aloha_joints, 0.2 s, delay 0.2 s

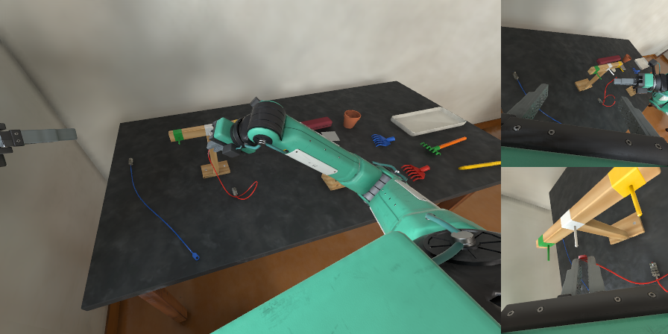R joints 43 41 -37 128 -135 79 -96, 581 -140 195, 65 41 -64, -16 -75 -64, 11. L joints 45 34 -13 115 -99 82 12, 599 168 322, 43 -78 -46, -71 -60 36, 110. Torso joints 574. Camera 128 -35 586, 62 -30 -72, -43 -90 0
[0.785, 0.593, -0.221, 2.007, -1.732, 1.425, 0.206, 1.00, 0.749, 0.713, -0.650, 2.235, -2.353, 1.377, -1.669, 0.10, 0.574]

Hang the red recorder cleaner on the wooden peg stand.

[0.784, 0.594, -0.220, 2.008, -1.731, 1.425, 0.207, 1.00, 0.766, 0.696, -0.654, 2.209, -2.357, 1.376, -1.669, 0.08, 0.574]
